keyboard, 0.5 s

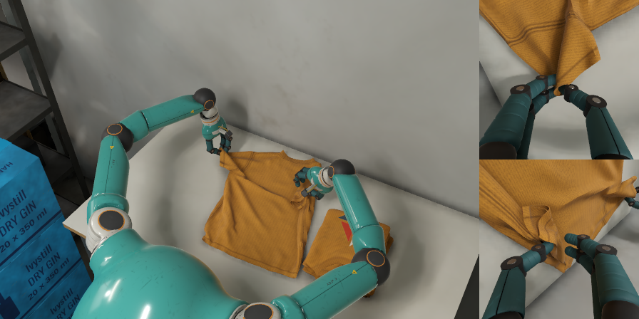R 144 1267 1173, -36 78 51, -59 -62 52, 16, tips 0 -17 145, 12 16 146, -12 16 147. L -125 1278 1360, 15 99 4, -71 14 -69, 0, tips 0 5 146, 12 -7 146, -12 -6 148. Camera 1327, -3 70 72, 100 5 0

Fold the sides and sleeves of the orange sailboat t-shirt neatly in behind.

R> d5 f4 s4 k1 x16 thumb 0 10 0 index 0 -9 0 middle 0 -10 0
